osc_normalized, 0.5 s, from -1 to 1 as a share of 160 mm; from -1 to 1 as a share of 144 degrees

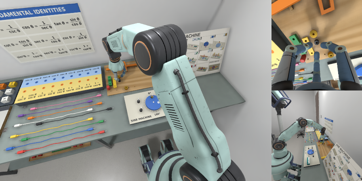R 551 192 58, 0 0 -100, -77 -64 0, 27, tips 0 -22 146, 18 10 146, -18 11 146. Base. Camera 45 193 635, 53 -13 -84, -24 -97 0

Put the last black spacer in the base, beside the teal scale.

[0.003, 0.004, -0.187, 0.002, 0.000, 0.000, 0.74, 0.000, 0.031, 0.000, -0.025, -0.008, -0.002, 0.026, -0.014, -0.001, 0.000, 0.000, 0.000]
